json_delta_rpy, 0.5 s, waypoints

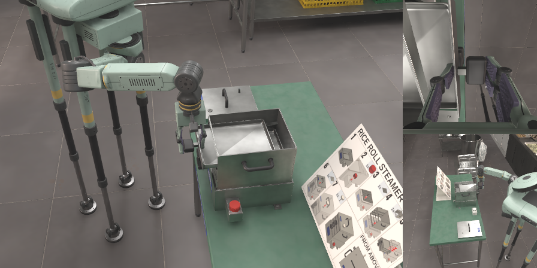R 706 -134 209, 0 0 -100, -62 -79 0, 51. Base. Camera 1440 -833 1125, -53 54 -65, 72 69 -1

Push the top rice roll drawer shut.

{"arm": {"position": {"x": 2.9, "y": 2.9, "z": 1.3}, "grip": 0.56}, "base": {"forward": 0.1, "left": -0.2, "turn_left": 0.0}}
